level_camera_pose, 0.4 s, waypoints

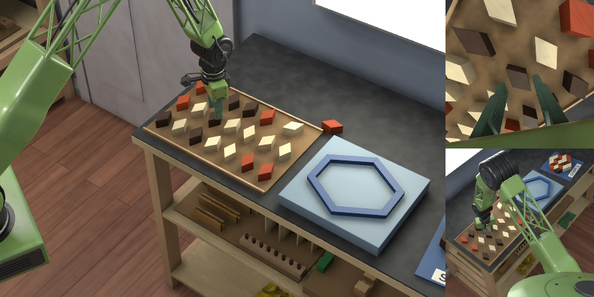R -77 1435 1597, 0 100 0, -33 0 94, 45. Base. Camera 1485, -3 70 71, 100 4 0
R481859649500600500467500594045 B500500500

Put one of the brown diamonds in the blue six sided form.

R481864649500600500466500594045
